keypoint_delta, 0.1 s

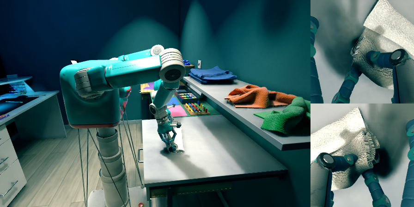R 61 498 771, 26 96 -1, -93 25 -26, 8, tips 0 -17 122, 75 0 122, 0 4 124, -76 0 121. L 66 499 983, 26 96 0, 93 -25 -28, 7, tips 0 16 121, 75 0 122, 0 -4 121, -84 0 118. Base. Camera 1298, -1 33 94, 100 3 0

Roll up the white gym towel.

R528469508489503500504499504t500528481i500500500m500463461r500500500 L525469509490503505504499500t500474482i500500500m500532468r499500499 B500500500
